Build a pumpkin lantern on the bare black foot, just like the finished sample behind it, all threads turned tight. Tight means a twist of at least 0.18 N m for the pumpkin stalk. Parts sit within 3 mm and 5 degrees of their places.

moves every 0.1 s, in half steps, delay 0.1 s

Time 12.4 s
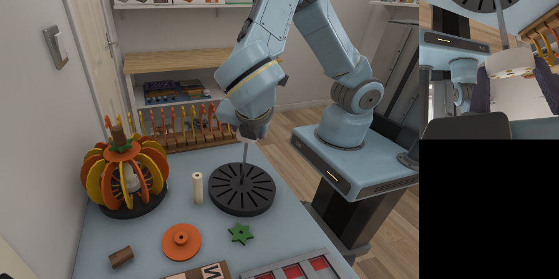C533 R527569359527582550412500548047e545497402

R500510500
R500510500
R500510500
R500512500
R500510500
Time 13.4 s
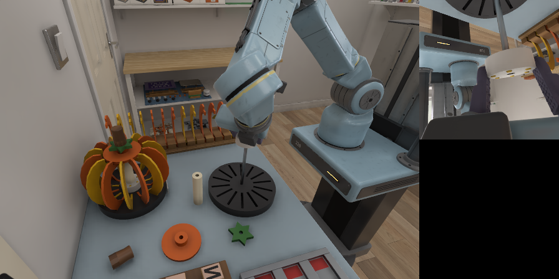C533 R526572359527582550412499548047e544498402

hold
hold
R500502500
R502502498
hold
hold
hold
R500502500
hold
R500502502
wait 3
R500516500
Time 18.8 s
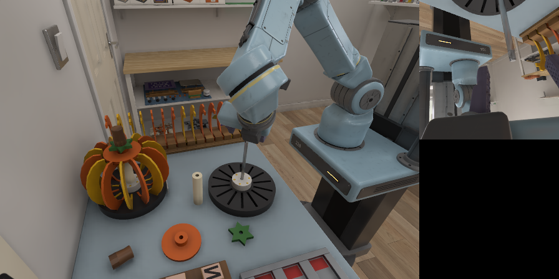C533 R527568358526583549412499548062e545497401

R437506484479486509500
R411538476471480512500e463534514
R396554473467476514500e451548519
R394560471465476514500e451554521
R413566476469480510500e453554517
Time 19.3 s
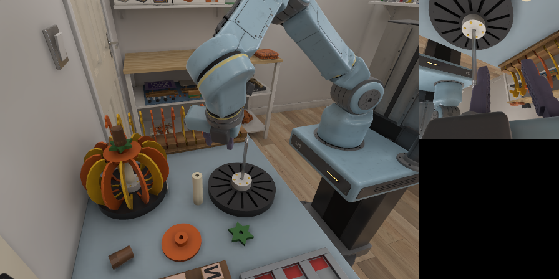C533 R503576351509595528405500530036e538505405

R443566484480486507500e461548513
R472552492490494503500
R490534495496498502500
R498516498
hold
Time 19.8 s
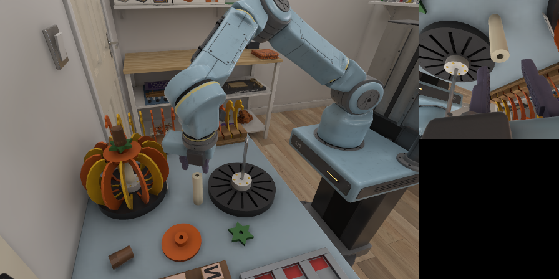C533 R496587349505598520403500524036e532512407

hold
hold
R504518502
R504536504
R498542506
R494532504
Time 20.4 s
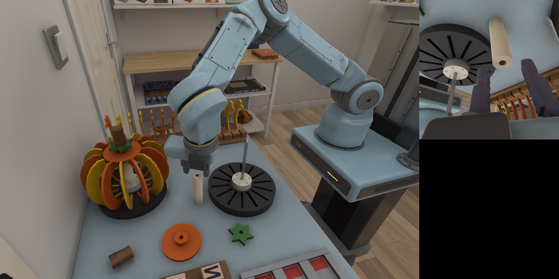C533 R496592350505598520403500524036e530515407

R494518502
hold
hold
R500500500500500500479
hold
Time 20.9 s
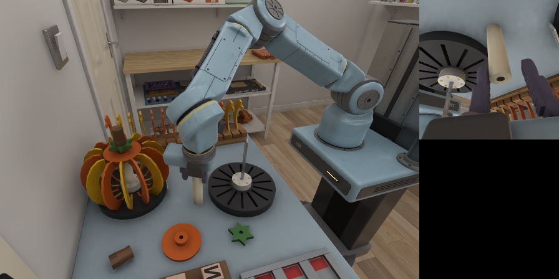C533 R495595350505598519403500524036e529516407

hold
hold
hold
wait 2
R500500500500500500490
hold
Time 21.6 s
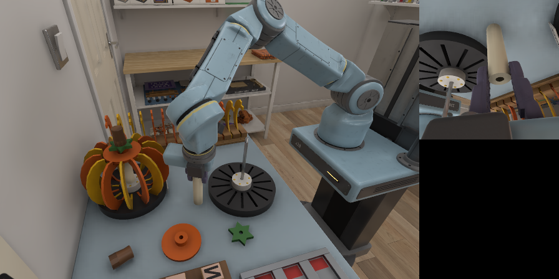C533 R495595350505598520403500524023e529516407

hold
hold
hold
R500488500
R502472500
R508444503
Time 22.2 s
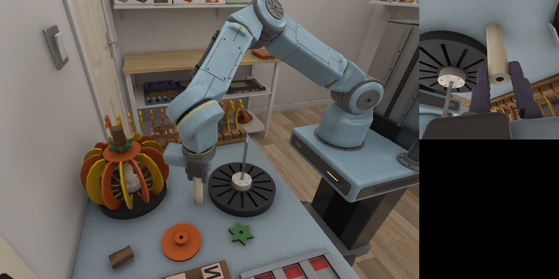C533 R495594350505598520403500524023e530515407

R516418505e527456514
R533404512
R551402519
R563404524
R567408524e560434536
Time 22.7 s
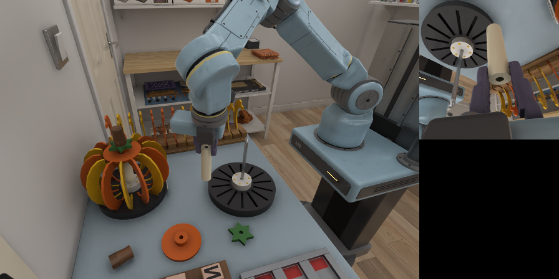C533 R504571353504598519403500524023e542498413

R563414524
R557424522
R543444515
R527466510
R510484505
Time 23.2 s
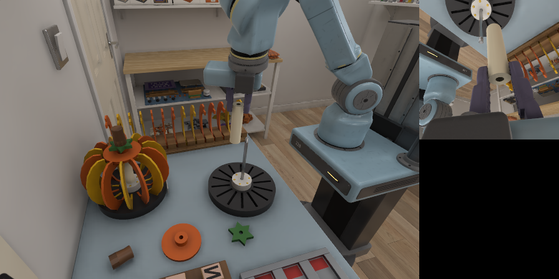C533 R517552358504598520403500524023e554487418

hold
R500500500
hold
R502502500498500500500
R510504503
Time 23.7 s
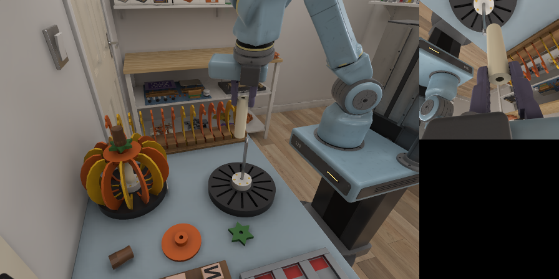C533 R519550359505598520403500524023e556485419

R518504505
R522506505
R520508505
R512504505e499500508
Re496502504
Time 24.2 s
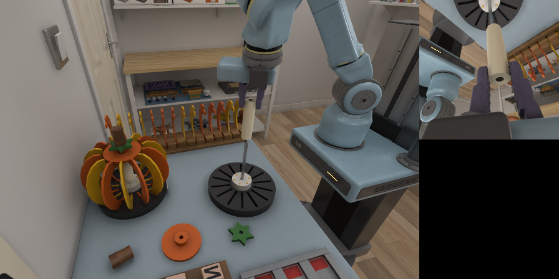C533 R524552360505598519403500524023e558484421

hold
hold
R500500500
R500504500
R500510500
R500512500
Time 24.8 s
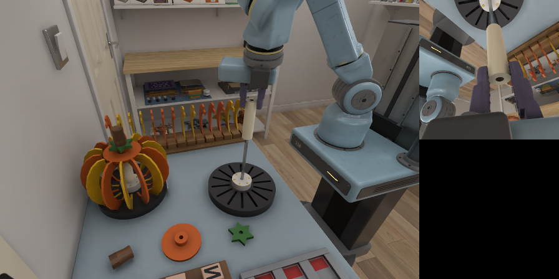C533 R524552360505598519403500524023e558484421

R500510500
R500510500
R500512500
R500512498
R500510498
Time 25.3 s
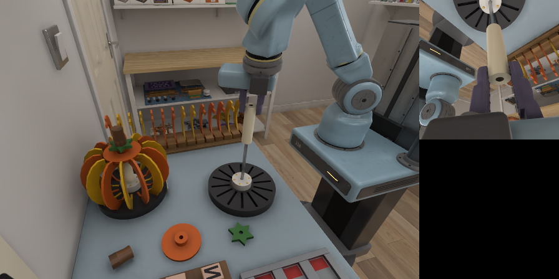C533 R524555360505598519403500524023e557485421

hold
hold
hold
R500518500
R500540500
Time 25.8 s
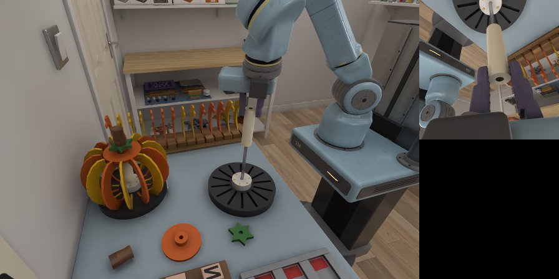C533 R524556360505598519403500524023e556485421

R498562500
R498574500e462530497
R500582500e458536497
R500580500500500500500e460536493
R500566500e468530492
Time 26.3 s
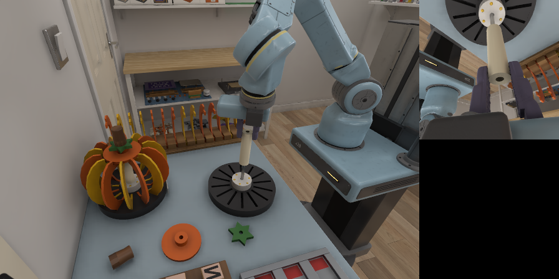C533 R524573360505598519403501524023e548492421

R500548500e476522492
R500526500
hold
hold
hold
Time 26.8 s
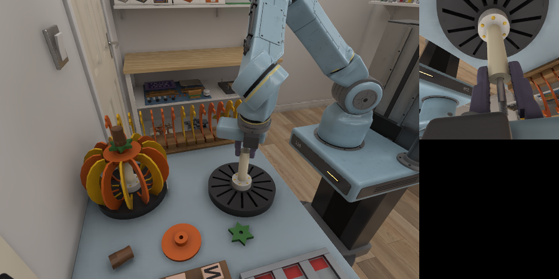C533 R524584360505598519403501524023e543497420

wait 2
R500502500
R500506500
R500508500
R500506500
R500500500
hold
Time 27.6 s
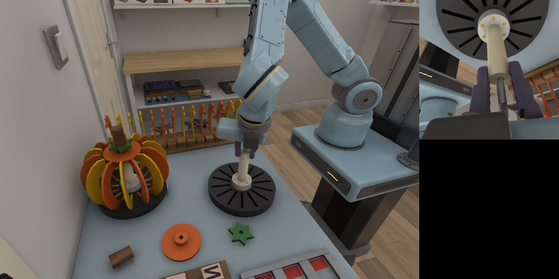C533 R524585360505598519403500524023e543497419

hold
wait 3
R500500500500500500511
hold
hold
hold
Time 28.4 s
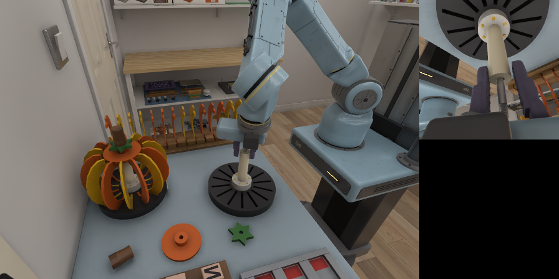C533 R524585360505598519403500524034e543497419

hold
hold
R504496498
R508488499
R506478498
R502464500
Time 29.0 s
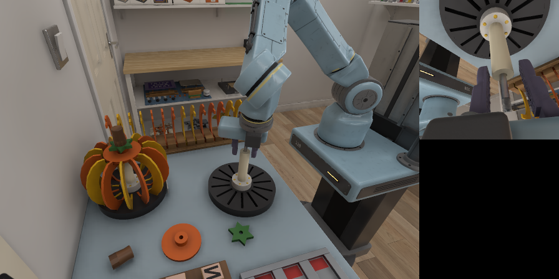C533 R525582360505598519403500524034e544495420

R500440500
R498420498
R489434489498506500500e520482503
R472464476492512501510
R447500458486522505500
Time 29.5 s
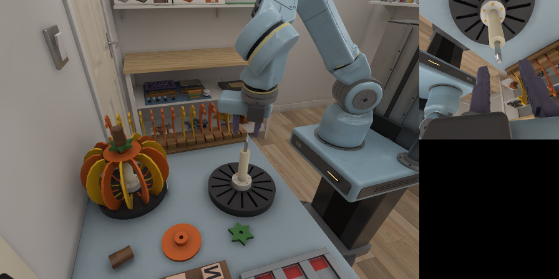C533 R522567357505599516404500528034e550490420

R430528441482530507500
R414544432479536509500
R407548428477540513500e444564466
R407546426477542515500e450564463
R405546426477540517500e457562455
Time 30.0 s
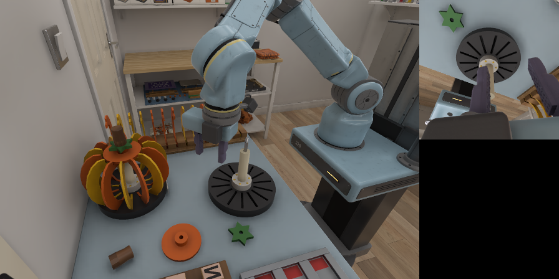C533 R502576342499600498417500555044e539501413

R403546423479540519500e463562447
R403546425481542521500e470564440
R403546427482542523500e476566432
R403544427484540523500
R403544427486540523500
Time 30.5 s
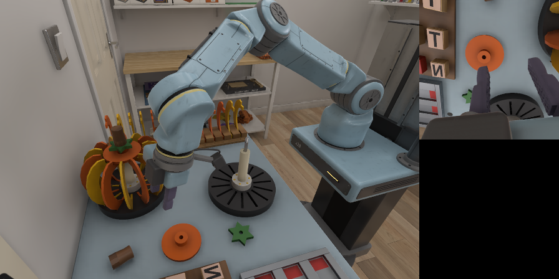C533 R473589320476596485446500584044e529523394

R408546432488540523500
R429552447491530519500
R452556465493520516500
R475546484
R492530495
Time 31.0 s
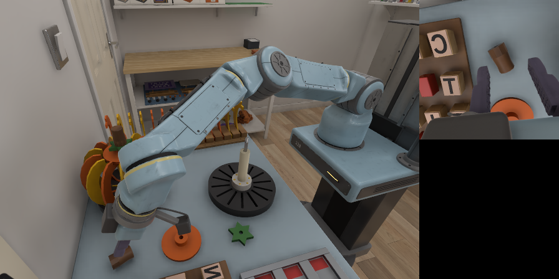C533 R456603308459590486468500595044e529541376

R500512500
R500506500
hold
hold
R504510500
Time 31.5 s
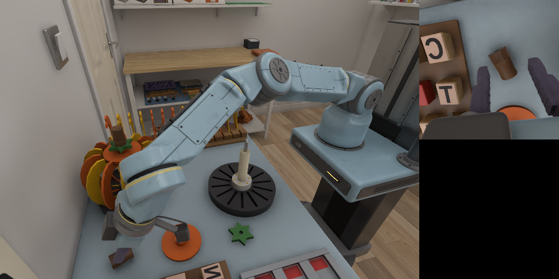C533 R456604308459590486468500595044e529542376

R508522501
R506534500
R502540502
R500534504
R498518506e494510506
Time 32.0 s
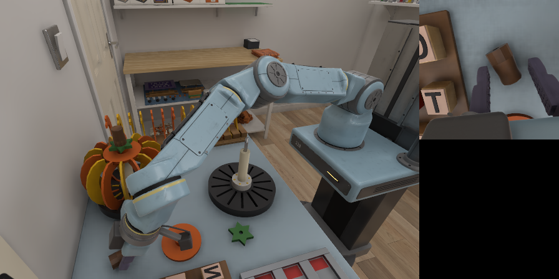C533 R457612308459590486468500595044e528545377

R500508504e493508508
hold
hold
R500498500500500500474
hold
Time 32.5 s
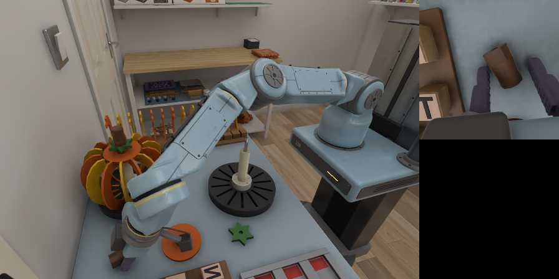C533 R457613309459590486468500595044e527546378

hold
hold
hold
hold
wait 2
R500482502
